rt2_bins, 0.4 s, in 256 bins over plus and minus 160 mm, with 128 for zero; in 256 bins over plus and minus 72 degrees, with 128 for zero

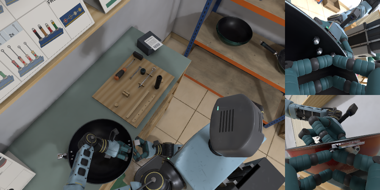R 272 190 61, 50 81 31, 87 -47 -16, 0, tips 19 -8 109, 19 8 109, -19 6 111, -19 -7 112. L 262 197 69, -55 -64 -53, -69 -1 72, 0, tips 19 6 109, 19 -7 109, -19 -5 108, -19 5 108. Base. Camera 105 348 1090, 32 -34 -88, -60 -80 9

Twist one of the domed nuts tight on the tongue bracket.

0 128 128 128 128 128 128 255 128 128 128 128 128 128 128 128 128 128 128 128 129 128 127 126 124 126 255 128 128 128 128 128 128 128 128 128 128 128 128 128 128 128
